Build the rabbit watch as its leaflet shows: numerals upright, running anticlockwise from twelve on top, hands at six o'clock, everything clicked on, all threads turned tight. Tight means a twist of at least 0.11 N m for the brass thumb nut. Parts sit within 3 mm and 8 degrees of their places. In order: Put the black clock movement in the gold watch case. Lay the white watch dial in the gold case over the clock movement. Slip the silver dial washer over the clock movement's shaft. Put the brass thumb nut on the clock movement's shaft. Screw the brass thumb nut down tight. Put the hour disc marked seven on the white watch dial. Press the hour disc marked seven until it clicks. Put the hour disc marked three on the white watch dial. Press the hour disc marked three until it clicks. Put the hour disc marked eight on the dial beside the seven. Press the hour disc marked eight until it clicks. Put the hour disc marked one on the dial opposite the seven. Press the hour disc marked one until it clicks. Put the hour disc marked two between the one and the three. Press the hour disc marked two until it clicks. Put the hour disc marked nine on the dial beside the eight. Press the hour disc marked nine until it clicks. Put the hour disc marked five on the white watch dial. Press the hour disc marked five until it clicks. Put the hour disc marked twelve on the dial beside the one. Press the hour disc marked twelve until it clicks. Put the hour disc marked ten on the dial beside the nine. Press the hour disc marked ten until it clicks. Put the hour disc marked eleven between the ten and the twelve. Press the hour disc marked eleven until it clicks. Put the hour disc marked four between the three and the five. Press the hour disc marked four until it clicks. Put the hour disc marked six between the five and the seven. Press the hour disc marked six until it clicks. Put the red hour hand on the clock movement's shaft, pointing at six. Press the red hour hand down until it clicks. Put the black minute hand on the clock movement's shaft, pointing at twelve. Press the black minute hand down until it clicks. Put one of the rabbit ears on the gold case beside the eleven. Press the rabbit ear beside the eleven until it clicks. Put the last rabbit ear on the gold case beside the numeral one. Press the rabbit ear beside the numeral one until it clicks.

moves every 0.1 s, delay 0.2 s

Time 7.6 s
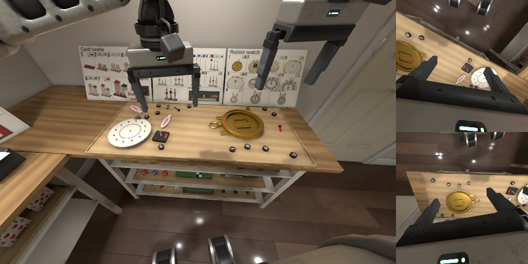C545 R547532319500600500402500480110e603481273 L484547319500600500402500480110e421509288 E489545

hold
B500500498
B500500492
B500500483
B500500475
R501500500 L501500500 B500500467
B500500460
B500500452
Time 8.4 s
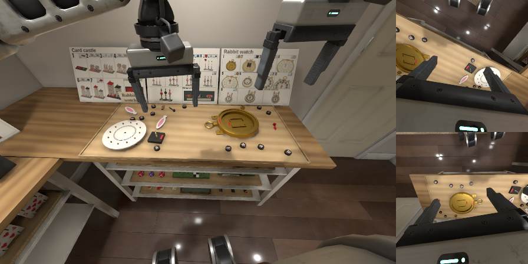C545 R547532319500600500402500480110e604481272 L484547319500600500402500480110e422509289 E489545

B500500446
B500500440
R501500499 L501500500 B500500435
B500500430
B500500426
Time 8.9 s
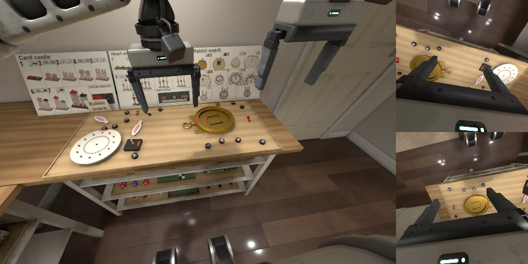C545 R547532319500600500402500480110e605481271 L484547319500600500402500480110e423509290 E489545

B499500423
B499500421
B500500419
B500500419
B500500419
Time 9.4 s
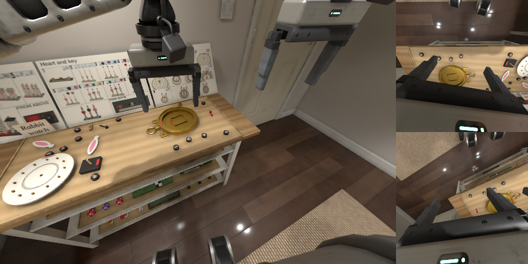C545 R547532319500600500402500480110e605482270 L484547319500600500402500480110e423509291 E489545

B500500420
B500500422
B500500425
B500500429
B500500433
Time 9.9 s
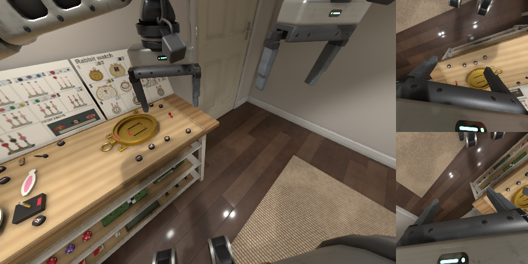C545 R547532319500600500402500480110e603482273 L484547319500600500402500480110e421509288 E489545

B500500438
B500500444
R499500500 B500500450
L499500500 B500500457
B500500465
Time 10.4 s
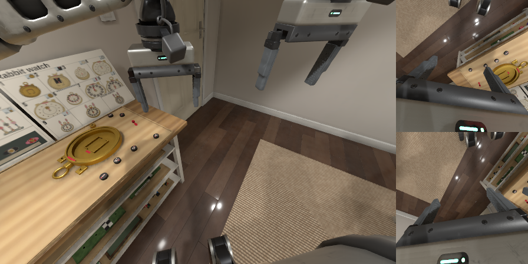C545 R547532319500600500402500480110e603482273 L484547319500600500402500480110e421509288 E489545

B500500472
B500500480
R499500501 B500500489
L499500500
B502500506
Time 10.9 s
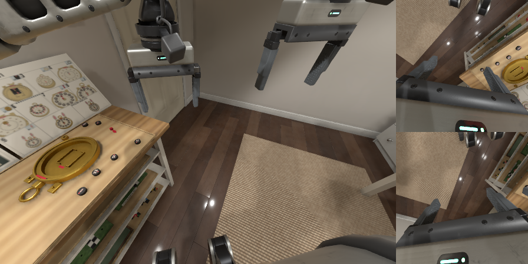C545 R547532319500600500402500480110e603481273 L484547319500600500402500480110e421509288 E489545

B506500516
B510500526
B513500535
R499500500 L499500500 B517501543
R499500500 B520501551
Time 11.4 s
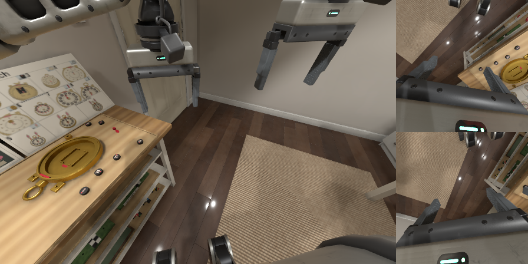C545 R547532319500600500402500480110e603481274 L484547319500600500402500480110e421509288 E489545

B522501559
B524502565
L499500500 B527502570
R499500501 B528502574
R499500501 B529502577
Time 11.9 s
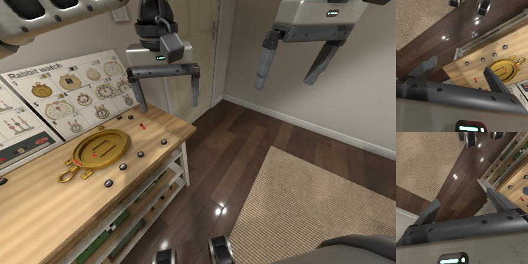C545 R547533319500600500402500480110e600481278 L483547319500600500402500480110e418509287 E489545

B530502579
B530502579
B530502578
B529502577
B528502574
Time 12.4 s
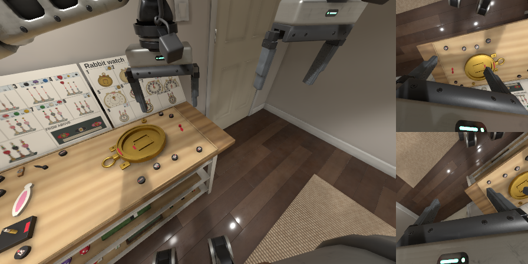C545 R547533319500600500402500480110e600481278 L483547319500600500402500480110e418509287 E489545

B526502569
B524502563
B521501557
B518501549
R501500499 L501500499 B516500541
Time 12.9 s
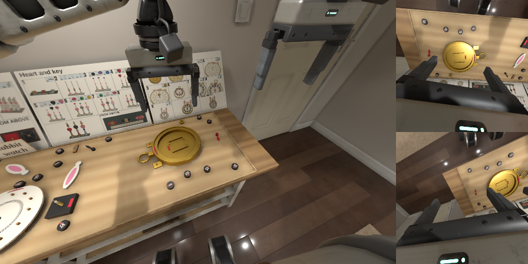C545 R547532319500600500402500480110e602481274 L483547319500600500402500480110e421509288 E489545

B513500533
R501500500 L501500500 B509500524
B505500514
R501500499 L501499499
hold
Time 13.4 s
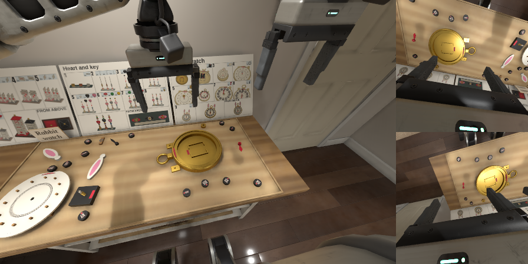C545 R547533319500600500402500480110e603481273 L484547319500600500402500480110e421509288 E489545

hold
hold
hold
hold
E504502
E524509
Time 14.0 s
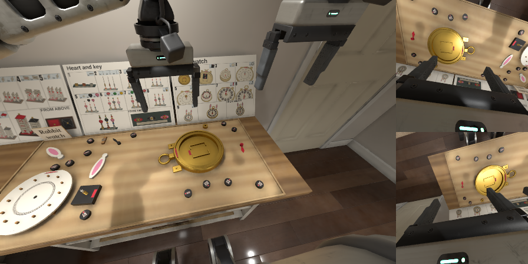C545 R547533319500600500402500480110e603481273 L484547319500600500402500480110e421509288 E489545

E551520
E574529
E576530
E555522
hold
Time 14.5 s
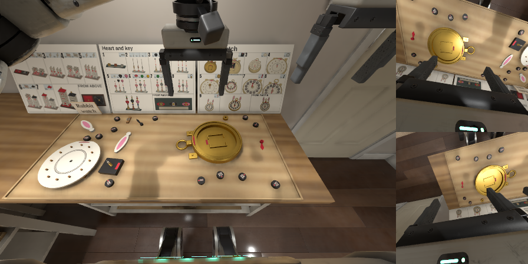C550 R565531308500600500400500502110e610480251 L504545322500600500400500502110e436507305 E502550

hold
hold
hold
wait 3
R502500500
R506500498500502500500
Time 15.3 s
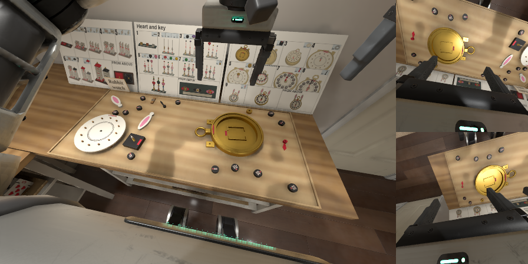C553 R576530299500600500401500517110e612478236 L517544321500600500401500517110e447506315 E510553

R512500496501504499500
R519501494502506499500e506505486
R526501491502509499500e508507481
R531503488501511499500e510510478
R533506485501511499500e511514476
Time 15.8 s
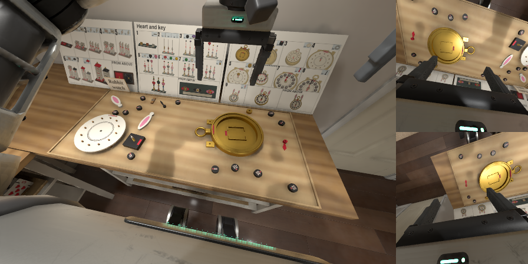C553 R584530296501600502403500526110e615481230 L517544321500600500401500517110e447506315 E510553

R534509483501512500500e513519474
R533513481501512500500e514524475
R531518480500512501500e514528476
R526522482500511502500e513532479
R520526484499509503500e513536484
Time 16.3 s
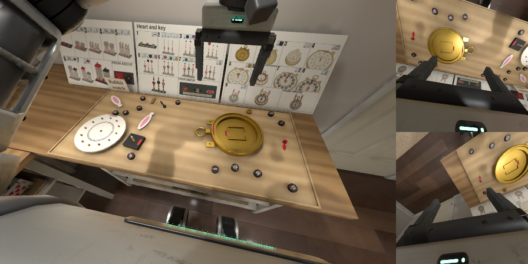C553 R602536287501600504412499547110e622493216 L517544321500600500401500517110e447506315 E510553

R514529487498507503500e513539490
R508530491498505503500
R501530496498502503500e509536502
R494529500498500502500e509538507
R490527504498498501500e507535513
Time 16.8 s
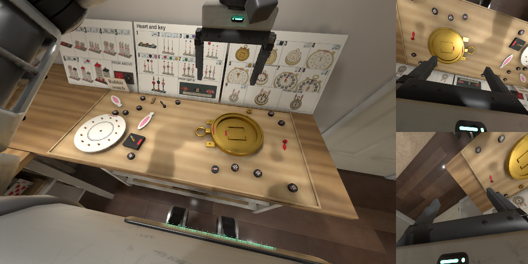C553 R609552281495600502418494557110e629514212 L517544321500600500401500517110e447506315 E510553

R487524507499497500500
R485520509499496499500e503527519 Le500500499
R484515511500494499500e502524522
R483512512500493498500e501519525
R484510510500495497500e500513521
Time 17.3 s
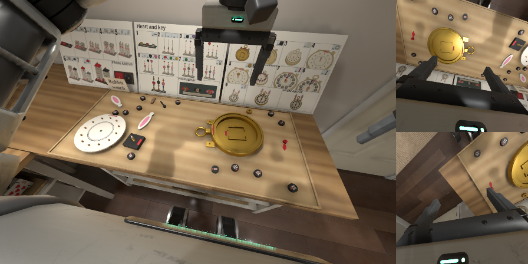C553 R602564285495600500414495552110e631530221 L517544321500600500401500517110e447506315 E510553

R487506509500496497500e500509517
R490504507500496498500e499507515
R493503505501497498500e499504510
R496502503501498499500e499502506
Re499500502
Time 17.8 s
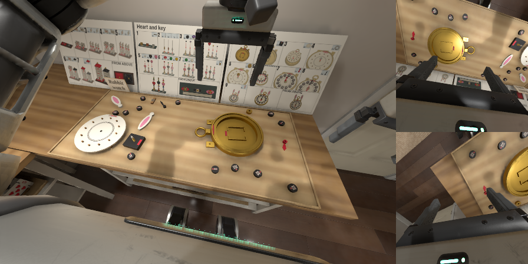C553 R595568289499600500411499545110e631535230 L517544321500600500401500517110e447506315 E510553

hold
R500500500500500500500
hold
L499500500500500500470
L493502500
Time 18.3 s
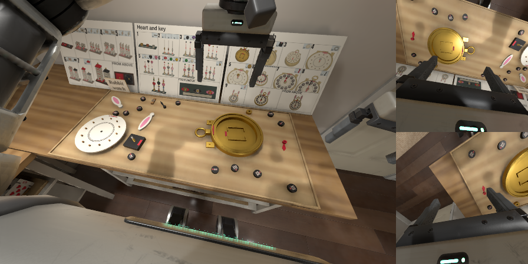C553 R595569290500600500410500544110e630536231 L517545321500600500401500517110e447507315 E510553

L485506500500501500500e483495497
R499500500e500500501 L471512499e469500497
L457517498500502500500e456509497
L449521498500503500500e448514494
L445524498500503500500
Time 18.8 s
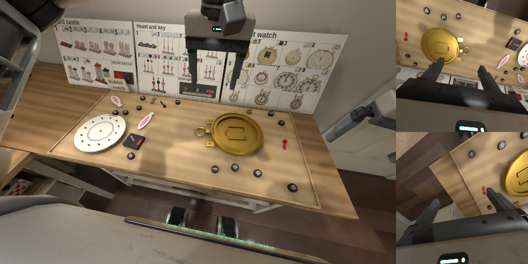C553 R595568290500600500410500544110e630536231 L507548321500600500402500518080e439506314 E510553

L445525498499502500500
L445526498499502500500
L445527498500503501500
L445528498500503501500
L446529498500502501500e456514464
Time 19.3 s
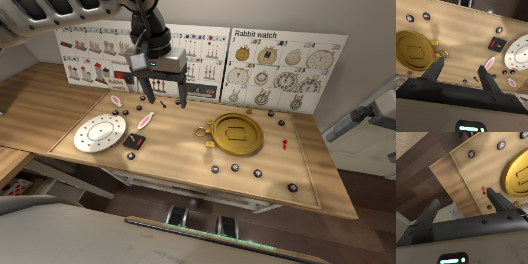C553 R595568290500600500410500544110e631535231 L477562319501600500403501523080e409516307 E510553

L448531498500502501500e460513461
L451534498500503500500e466519461
L455536498
L465535499500501501500
L478533500500501501500
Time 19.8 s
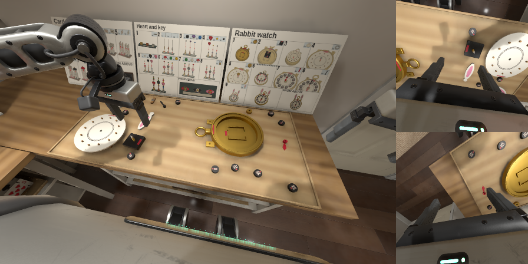C553 R595568290500600500410500544110e631535231 L448580318501600500404501528080e386526286 E510553

L489525500
L496515500
L500508500
hold
L500501500
